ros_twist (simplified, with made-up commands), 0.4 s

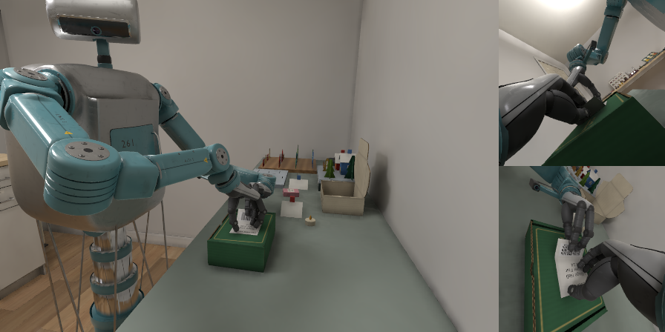R 463 -28 85, 1 0 -100, 69 72 0, 40, tips 15 19 124, 21 74 125, 4 75 125. L 460 40 91, 1 -82 -57, -1 57 -82, 0, tips 14 -41 124, 21 -51 125, 4 -52 125. Base. Camera 628 -707 412, -22 95 -23, 97 22 1

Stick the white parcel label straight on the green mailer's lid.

right_twist: {linear: {x: 0.002, y: 0.002, z: -0.024}, angular: {x: 0.00, y: 0.00, z: 0.00}}
right_gripper: {position: 0.042}
right_thumb: {thumb_x: 0.000, thumb_y: 0.000, thumb_z: 0.000}
right_index: {index_x: 0.000, index_y: 0.000, index_z: 0.000}
right_middle: {middle_x: 0.000, middle_y: 0.000, middle_z: 0.000}
left_twist: {linear: {x: 0.002, y: 0.002, z: 0.003}, angular: {x: 0.00, y: 0.00, z: 0.01}}
left_gripper: {position: 0.000}
left_thumb: {thumb_x: 0.000, thumb_y: 0.030, thumb_z: 0.011}
left_index: {index_x: 0.002, index_y: -0.026, index_z: 0.011}
left_middle: {middle_x: -0.002, middle_y: -0.015, middle_z: 0.005}
cmd_vel: {linear: {x: 0.000, y: 0.000}, angular: {z: 0.000}}
